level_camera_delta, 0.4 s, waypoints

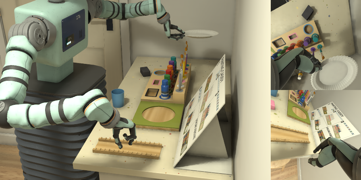R -55 659 961, 0 100 0, 87 0 50, 12, tips 13 22 104, 13 56 106, 5 36 62. L 211 540 1714, 94 32 15, 29 -94 17, 0, tips 13 -32 105, 18 -42 105, 4 -43 105. Base. Camera 780, -2 44 90, 100 3 0

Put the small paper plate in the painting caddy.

R500500500500500500501t500500500i500500500m500500500 L434500365499488500500t501488496i499506498m500503498 B500500500
